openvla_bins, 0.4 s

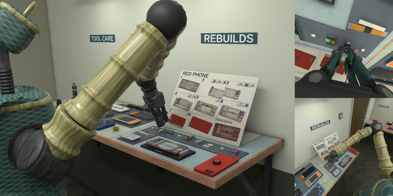R 68 102 1465, 33 81 47, -68 -14 72, 15. Camera 494, -4 -97 -23

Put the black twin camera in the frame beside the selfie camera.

110 141 63 128 128 128 24
